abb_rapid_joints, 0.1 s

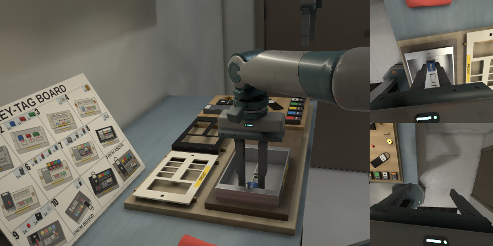R joints 100 62 -80 122 -76 103 -118, 476 -330 216, 0 0 -100, 0 -100 0, 128. L joints 83 86 -90 119 -94 84 -49, 435 505 43, 0 0 -100, 99 13 0, 31. Torso joints 632. Base. Camera 210 1177 469, 46 -81 -36, -88 -46 -7
T_ROB_R: MoveAbsJ [100.2,62.3,-80.4,122.4,-75.8,103.0,-117.8], vmax, fine, tool0;
T_ROB_R: g_MoveTo 128.0;
T_ROB_L: MoveAbsJ [83.3,85.6,-90.1,119.2,-94.0,84.0,-48.8], vmax, fine, tool0;
T_ROB_L: g_MoveTo 30.7;
Set_torso [631.6];
Set_base [0.0,0.0,0.0];

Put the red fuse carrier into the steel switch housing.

T_ROB_L: MoveAbsJ [84.7,85.8,-88.8,119.5,-92.5,86.4,-48.9], vmax, fine, tool0;
T_ROB_L: g_MoveTo 37.7;
Set_base [-0.1,0.0,0.0];
